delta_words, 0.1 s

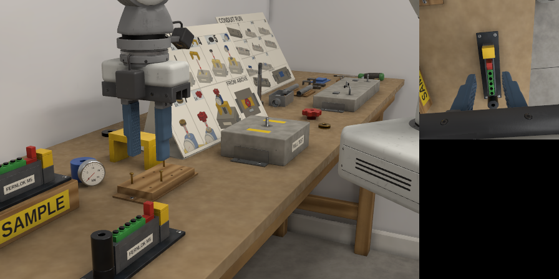R -83 215 692, 1 100 0, 89 -1 -46, 36. Camera 362, 0 28 96, 100 0 0

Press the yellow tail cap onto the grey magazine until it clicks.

done
